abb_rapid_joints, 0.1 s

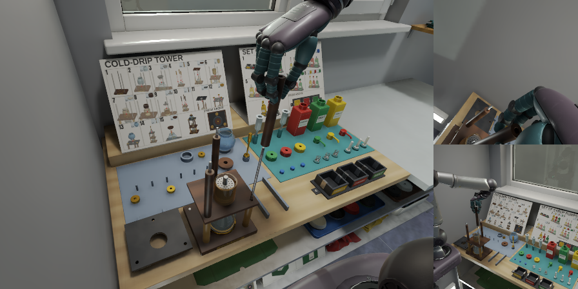R joints 23 4 -1 102 35 91 -119, 376 -24 1210, 0 3 -100, -1 100 3, 8, tips 14 34 124, 24 57 125, 5 55 125, -10 40 62, -21 38 55. Torso joints 749. Base. Camera 93 226 1383, 69 -36 -63, -41 -91 6
MoveAbsJ [22.9,4.3,-0.7,102.3,34.9,91.5,-119.1], vmax, fine, tool0;
g_MoveTo 7.6;
Set_thumb [14.1,33.5,123.7];
Set_index [24.4,57.3,125.2];
Set_middle [5.3,55.0,124.9];
Set_ring [-10.1,40.0,62.1];
Set_little [-20.6,38.1,55.0];
Set_torso [748.8];
Set_base [0.0,0.0,0.0];

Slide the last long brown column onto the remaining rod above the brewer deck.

MoveAbsJ [22.7,4.6,-0.6,102.9,35.0,90.6,-119.4], vmax, fine, tool0;
g_MoveTo 0.0;
Set_thumb [17.0,48.6,118.5];
Set_index [22.3,48.5,121.9];
Set_middle [5.9,49.0,121.8];
Set_ring [-10.3,40.2,62.8];
Set_little [-19.5,38.0,55.5];
Set_base [-0.1,0.0,0.0];
